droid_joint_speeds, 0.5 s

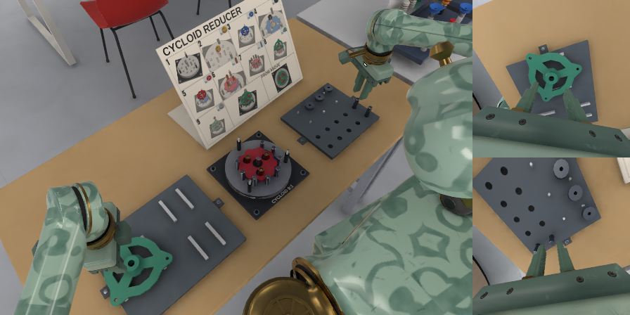R joints 96 60 -86 104 123 -110 -2, 493 -318 81, 0 0 -100, 99 -14 0, 23. L joints 103 93 -88 125 -126 115 66, 357 429 117, 1 0 -100, 96 -29 1, 50. Torso joints 273. Base. Camera 66 308 754, 50 -25 -83, -48 -88 -2

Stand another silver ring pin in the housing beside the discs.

[-0.02, 0.01, 0.01, -0.02, -0.02, 0.02, -0.05, 0.79, 0.00, 0.00, 0.00, 0.00, 0.00, 0.00, 0.00, 0.54, 0.000, 0.000, 0.000, 0.000]
